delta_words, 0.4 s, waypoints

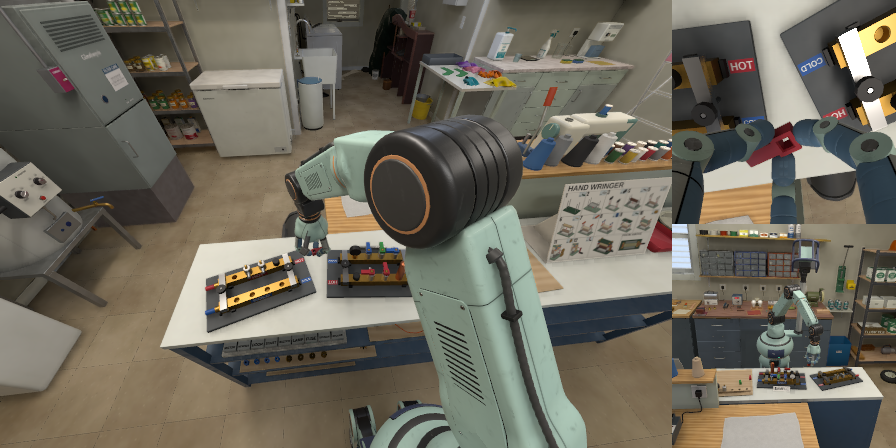R -66 563 414, 1 100 -1, -81 1 59, 17, tips 0 -17 146, 14 8 146, -15 8 147. Base. Head -6 47. Camera 715, 0 73 68, 100 0 0

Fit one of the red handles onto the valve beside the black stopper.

R left 163 down 13 away 6 cw 2 tipleft 1 close 14t500505498i493496497m507495496 B500500500 E499500
